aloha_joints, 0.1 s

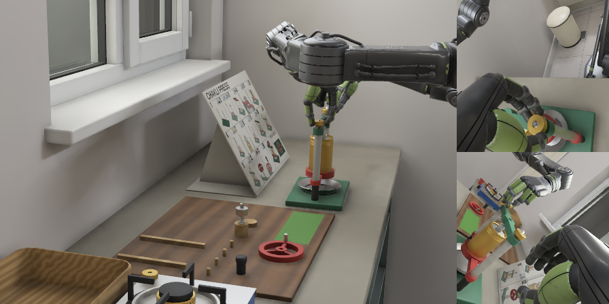R joints 53 31 -32 64 116 -84 -84, 553 -133 207, 11 59 -80, -15 80 58, 30, tips 15 25 124, 21 69 125, 4 70 125, -12 70 122, -28 72 109. L joints 90 41 -88 87 125 -80 -75, 455 129 220, 2 0 -100, 47 88 1, 19, tips 15 -27 124, 24 -62 126, 6 -61 125, -10 -43 56, -22 -42 51. Torso joints 406. Base. Camera -393 1657 588, 57 -78 -25, -80 -59 2
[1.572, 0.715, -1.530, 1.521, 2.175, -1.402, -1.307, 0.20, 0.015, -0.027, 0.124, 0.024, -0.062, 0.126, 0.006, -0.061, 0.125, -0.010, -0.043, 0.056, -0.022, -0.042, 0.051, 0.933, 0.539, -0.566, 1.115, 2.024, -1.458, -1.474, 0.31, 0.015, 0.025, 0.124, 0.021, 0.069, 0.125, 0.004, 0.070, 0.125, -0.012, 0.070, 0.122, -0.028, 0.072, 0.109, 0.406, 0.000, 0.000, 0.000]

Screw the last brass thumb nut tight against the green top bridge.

[1.572, 0.725, -1.530, 1.533, 2.171, -1.386, -1.282, 0.18, 0.016, -0.026, 0.124, 0.023, -0.063, 0.126, 0.006, -0.062, 0.125, -0.011, -0.042, 0.056, -0.022, -0.041, 0.051, 0.933, 0.539, -0.566, 1.114, 2.024, -1.458, -1.474, 0.32, 0.015, 0.025, 0.124, 0.021, 0.070, 0.125, 0.004, 0.070, 0.125, -0.012, 0.070, 0.122, -0.028, 0.072, 0.109, 0.406, 0.000, 0.000, 0.000]
